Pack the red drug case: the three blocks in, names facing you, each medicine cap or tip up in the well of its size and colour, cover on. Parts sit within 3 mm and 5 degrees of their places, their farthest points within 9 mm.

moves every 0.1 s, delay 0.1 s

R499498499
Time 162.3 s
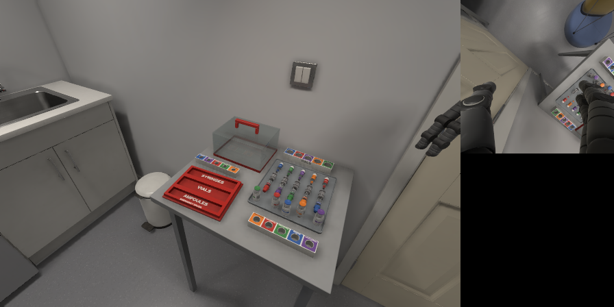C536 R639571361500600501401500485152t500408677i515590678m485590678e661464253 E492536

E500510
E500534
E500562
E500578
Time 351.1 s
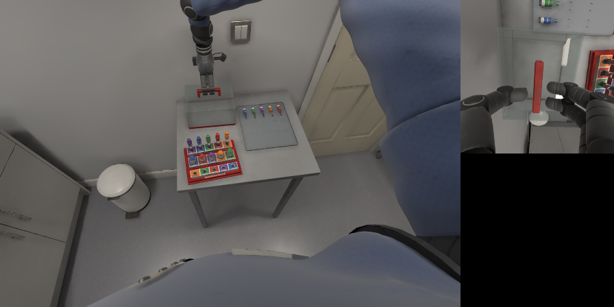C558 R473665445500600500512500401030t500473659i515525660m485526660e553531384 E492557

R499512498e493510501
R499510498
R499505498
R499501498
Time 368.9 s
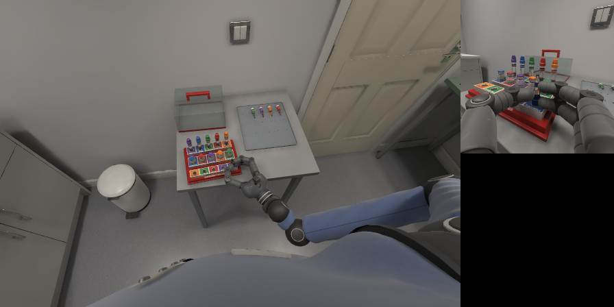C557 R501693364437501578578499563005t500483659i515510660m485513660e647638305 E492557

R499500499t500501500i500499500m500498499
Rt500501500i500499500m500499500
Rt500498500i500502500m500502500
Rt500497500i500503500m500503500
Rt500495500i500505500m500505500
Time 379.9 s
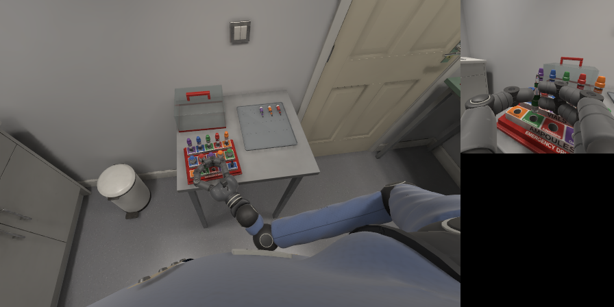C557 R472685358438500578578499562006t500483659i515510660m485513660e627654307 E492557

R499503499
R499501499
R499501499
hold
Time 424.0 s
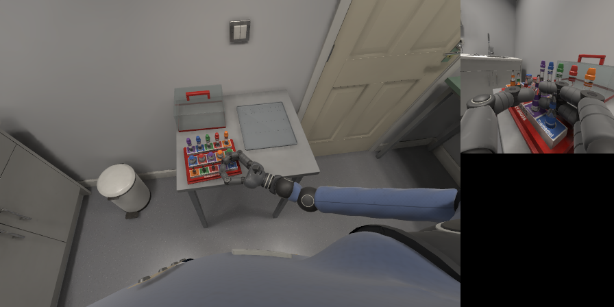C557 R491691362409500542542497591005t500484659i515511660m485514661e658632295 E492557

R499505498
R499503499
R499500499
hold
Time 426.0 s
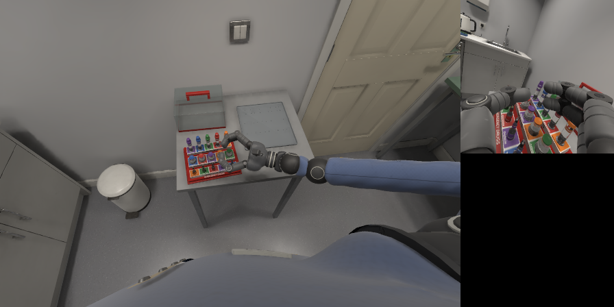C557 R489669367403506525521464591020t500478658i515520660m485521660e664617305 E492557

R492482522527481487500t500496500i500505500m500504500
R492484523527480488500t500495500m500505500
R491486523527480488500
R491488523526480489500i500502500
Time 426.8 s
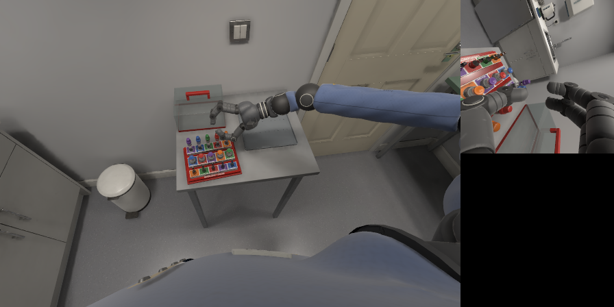C557 R482659385407534485463413531030t500473658i515525660m485526660e652595337 E492557

R489491523526478489500e465485538
R489491523526477490500e463471542
R488491524526476490500
R488492524525476489500
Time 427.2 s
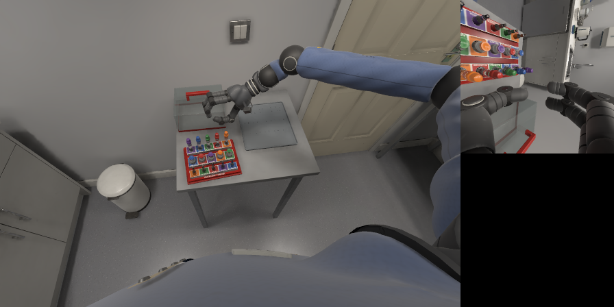C558 R479656395420554474449416482030t500473658i515525660m485526660e638588352 E492557

R488493524525475489500
R488494524525474488500
R487494523524474487500
R487494523523474487500
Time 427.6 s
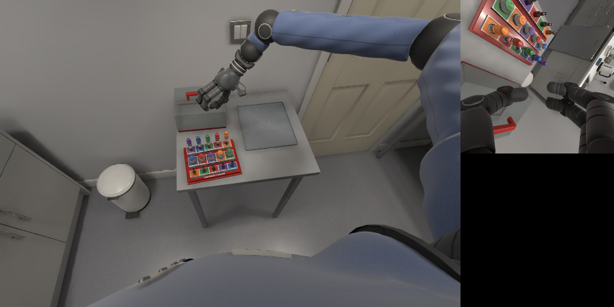C558 R475654405441575471453439436030t500473658i515525660m485526660e620570369 E492557

R487496523522474486500e438449529
R487497524521474485500e435449525
R486497524520474485500
R487500523519475484500
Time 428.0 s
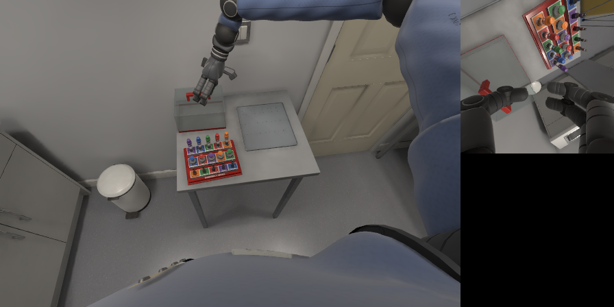C558 R471654416466592479475470408030t500473658i515525660m485526660e595549380 E492557

R486500525518476483500
R485503529516479483500
R483507535513482485500
R483513534509488489500
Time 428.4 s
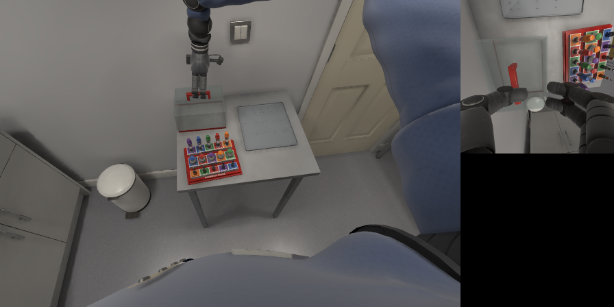C558 R466654429492600495504495400030t500473658i515525660m485526660e568534385 E492557

R487517527
R492517516502499499500
R497513506
R499509500e492505500
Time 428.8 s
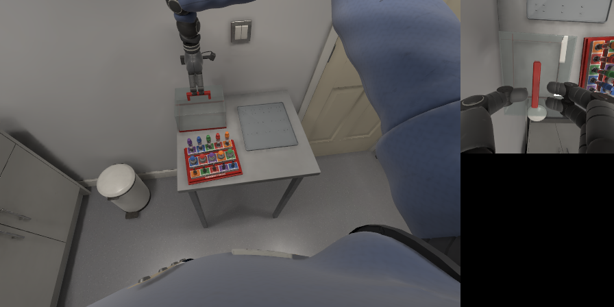C558 R463661439500600499512499401030t500473658i515525660m485526660e550535385 E492557

R498507497e493505500
R497504498
hold
R499500499
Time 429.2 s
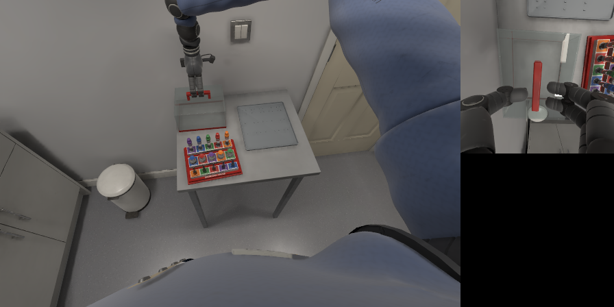C558 R462663439499600500512500401030t500473658i515525660m485526660e549536385 E492557

hold
hold
hold
R499503498500500499500
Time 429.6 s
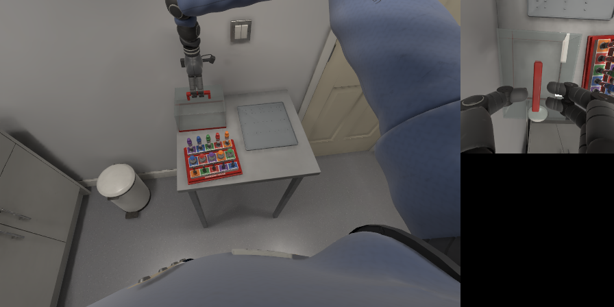C558 R462663439499600500512500401030t500473658i515525660m485526660e549536385 E492557

R499508498
R499511498
R500511499
R500511499
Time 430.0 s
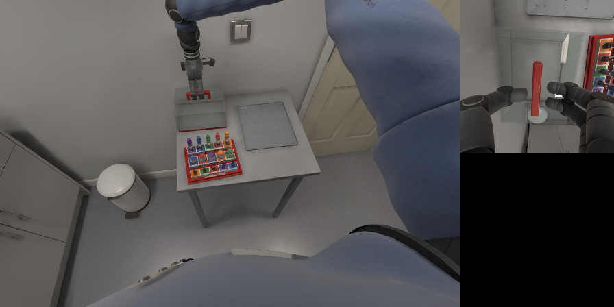C558 R462667439500600500512500401030t500473658i515525660m485526660e548538385 E492557

R499510498
R499506498
hold
hold
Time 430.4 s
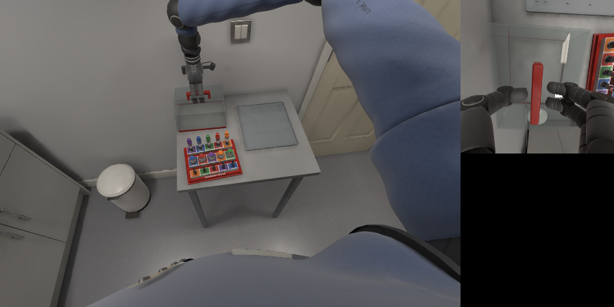C558 R462671439500600500512500401030t500473658i515525660m485526660e547541385 E492557

Rt500505500i500496500m500496500
Rt500506500i500495500m500495500
Ri500495500m500495500
Rt500503500i500495500m500495500
Rt500502500i500495500m500495500
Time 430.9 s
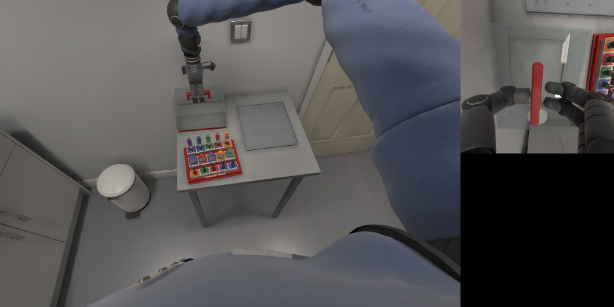C558 R462671439500600500512500401020t500478658i515521660m485521660e547541385 E492557

Rt500502500i500495500m500495500
Rt500498500i500495500m500495500
Rt500497500i500495500m500495500
Rt500502499i500499499m500498499
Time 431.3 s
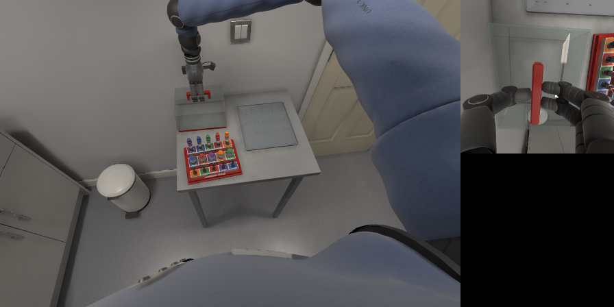C558 R462671439500600500512500401014t500480659i515516660m485516660e547541385 E492557

Rt500509496i500495497m500495497
Rt500514493i500491494m500491494
Rt500514492i500489494m500490494
Rt500514493i500488494m500488494
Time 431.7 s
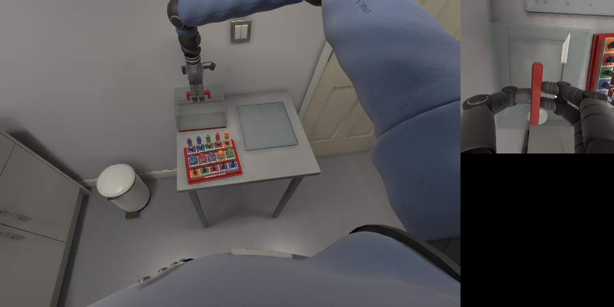C558 R462671439500600500512500401011t500481658i515514659m485514659e547541385 E492557

hold
Ri500489495
Rt500514493
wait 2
R499494499
R499488499
R499476498
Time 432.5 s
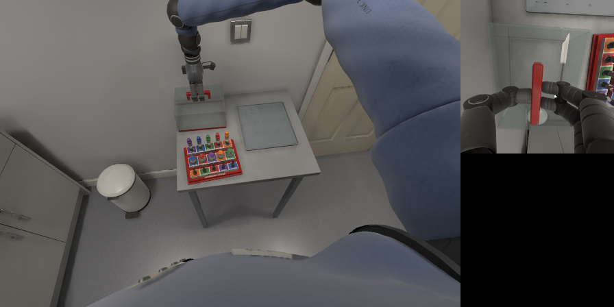C558 R462670439500600500512500401010t500481658i515514660m485514660e547541385 E492557

R500465496
R502456490
R503454482500499500500
R505456472e518471496
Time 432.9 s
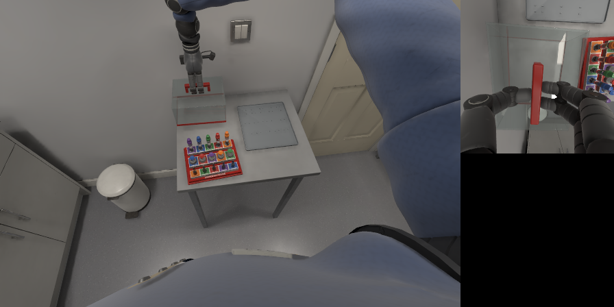C558 R463656436500600501512501401010t500481658i515514660m485514660e551533384 E492557

R508461464499498499500
R509466458499498499500
R509472454499498500500
R511480451499498500500
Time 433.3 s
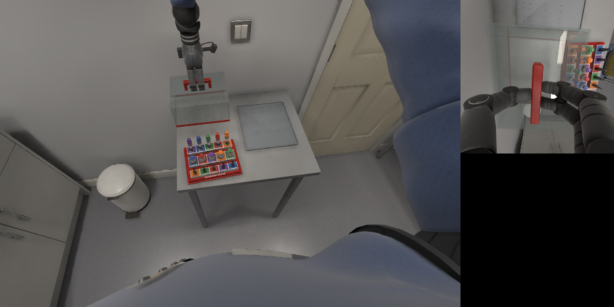C558 R466642424500600501514501401010t500481658i515514660m485514660e561521383 E492557

R511485449499498499500e518481494
R512492447499498499500e513476493
R511496447499498499500e513482494
R511503447499497500500e515497497
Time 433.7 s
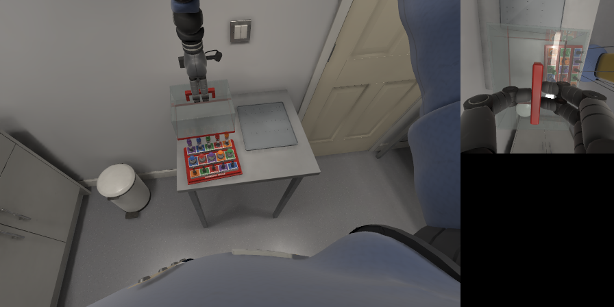C558 R471637403500600501517501401010t500481658i515514660m485514660e570512380 E492557

R511510449e514507500
R511518453498498500500e510513502
R509525459e505518504
R506531469e501522505
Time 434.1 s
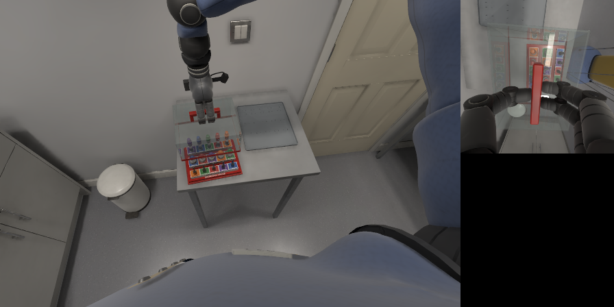C558 R477643380500600501521501402010t500481658i515514660m485514660e575513380 E492557

R504533478
R501531488500499500500
R500525495
R500516498500500500500
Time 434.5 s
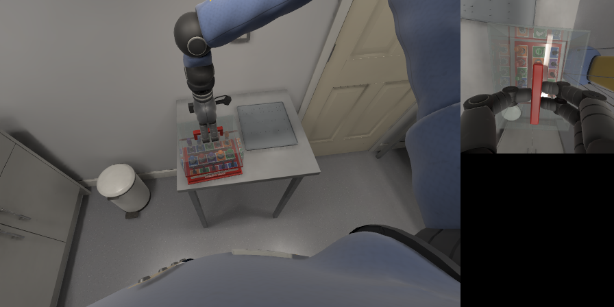C558 R478655373500600500521500402010t500481658i515514660m485514660e574522382 E492557

R500508498
R499504499
R499503499e503514501
R499503499
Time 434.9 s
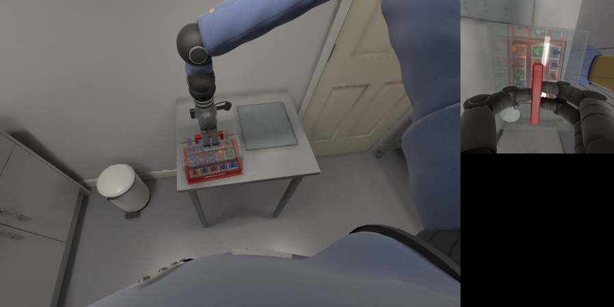C558 R479661373500600500521500402010t500481658i515514660m485514660e574527383 E492557

R499502498
R499499499
R499498498
hold
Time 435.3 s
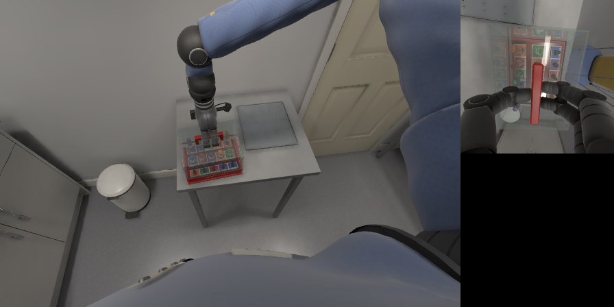C558 R479663373500600500521500402010t500481658i515514660m485514660e574530383 E492557

hold
R499498499i500488493
hold
hold
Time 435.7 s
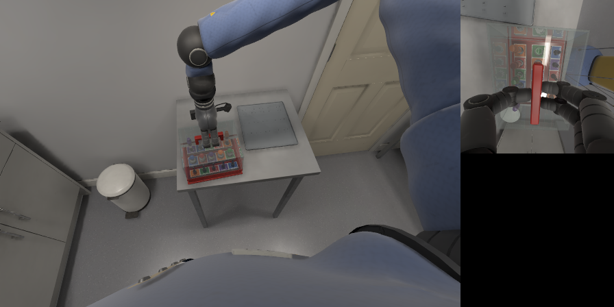C558 R479663373500600500521500402010t500481658i515514660m485514660e574530383 E492557

hold
hold
R498499498500499500500
R498501498
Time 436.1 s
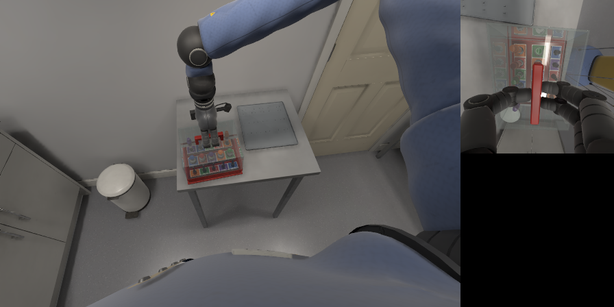C558 R479663373500600500522500402010t500481658i515514660m485514660e574530383 E492557

R498502498
R499503499
R499503499
R500503498
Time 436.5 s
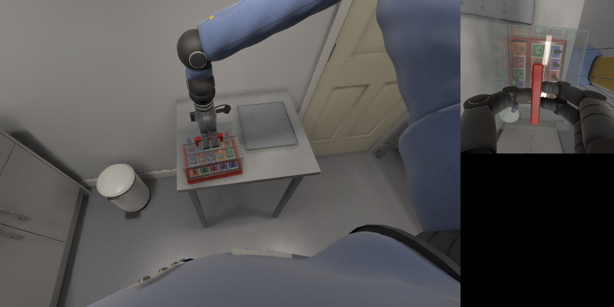C558 R478665373500600500522500403010t500481658i515514660m485514660e574531384 E492557

R499503498
R499503499
R499503499
R499502499
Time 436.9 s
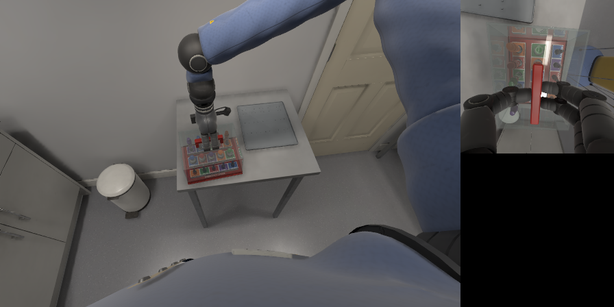C558 R478668372500600500522500403010t500481658i515514660m485514660e573533384 E492557

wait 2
R499501499t500507496i500494497m500494497
R499502499t500501500i500499500m500499500
Rt500498500i500501500m500501500
Rt500497500i500503500m500503500
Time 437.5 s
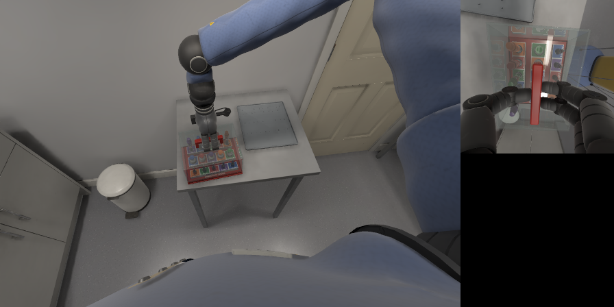C557 R478668373500600500522500403011t500480658i515514660m485514660e573534384 E492557

Rt500497500i500504500m500504500
Rt500493501i500509500m500510500
Rt500488502i500514500m500514500
R500497498t500491501
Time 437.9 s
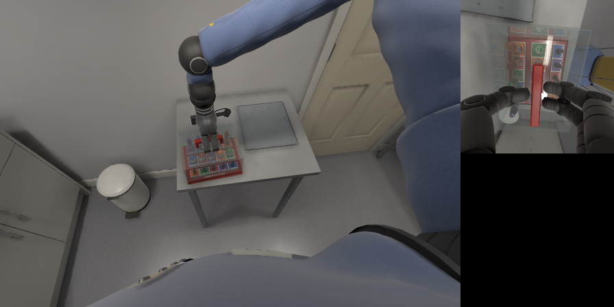C558 R478669373500600500522500403024t500474659i515521660m485522660e573534384 E492557

R500493498t500496500
R500486498t500495500i500508502m500508502
R503470495t500492508i500514515m500514515
R509456490t500479517i500516516m500516516e514470493
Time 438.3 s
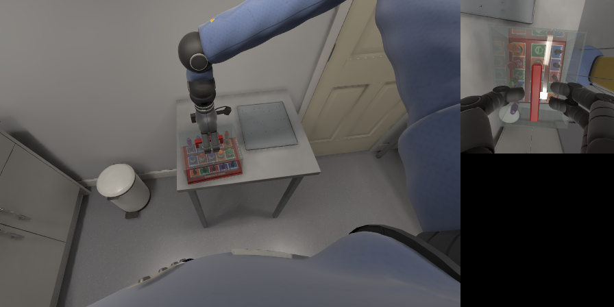C558 R479665372500600500522500402045t500465660i515533662m485534662e574533384 E492557

R520454479t500480515i500519513m500519513e525468491
R529460470t500486508i500511505m500512505e532473489
R531475469t500493503i500507502
R526488474t500499499
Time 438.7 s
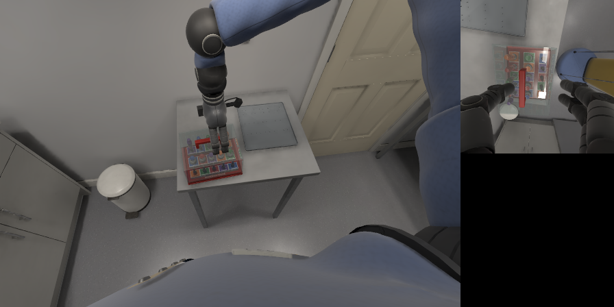C558 R487650365500600501522501402086t500445677i515553678m485554678e584521380 E492557

R516496483i500501500
R507499491t500501499
hold
hold
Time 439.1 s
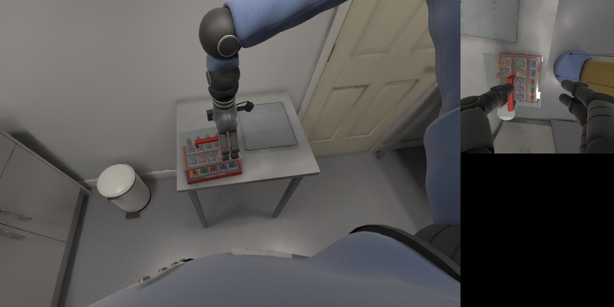C558 R494647358500600500522500403089t500444676i515555678m485555678e590519378 E492557

hold
hold
hold
hold
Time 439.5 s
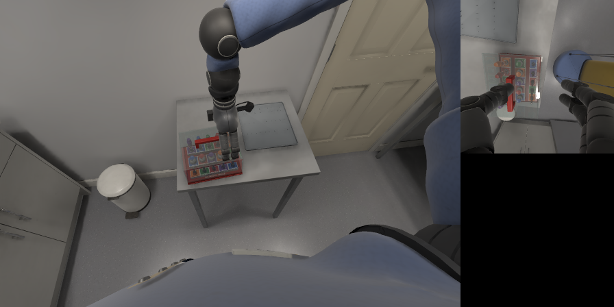C558 R495647358500600500522500403089t500444676i515555678m485555678e591519378 E492557

hold
hold
R499499498
hold
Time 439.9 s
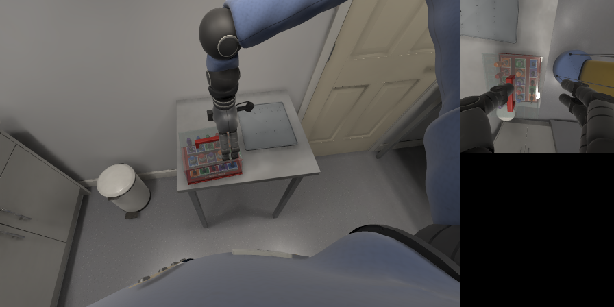C558 R494647358500600500522500403089t500444676i515555678m485555678e591519378 E492557

hold
hold
hold
hold
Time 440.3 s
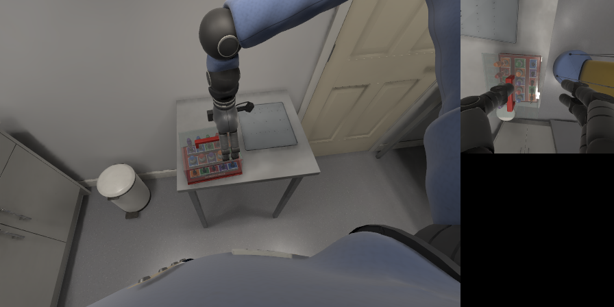C558 R495647357500600500522500403089t500444676i515555678m485555678e591519378 E492557

done
